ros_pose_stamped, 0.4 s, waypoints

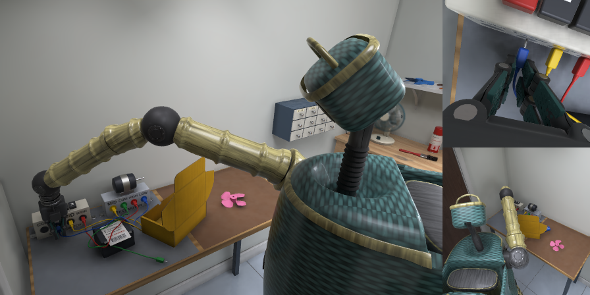R 987 -41 54, 11 -8 -99, -60 -80 0, 13. Base. Camera 142 582 820, 29 -86 -42, -94 -33 3
pose: {position: {x: 0.9873, y: -0.0411, z: 0.0538}, orientation: {x: 0.946, y: -0.316, z: 0.066, w: 0.020}}
gripper: {position: 0.0129}
base: {forward: 0.0000, left: 0.0000, turn_left: 0.000}

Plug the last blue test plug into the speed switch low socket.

pose: {position: {x: 0.9898, y: -0.0433, z: 0.0544}, orientation: {x: 0.946, y: -0.316, z: 0.067, w: 0.020}}
gripper: {position: 0.0001}
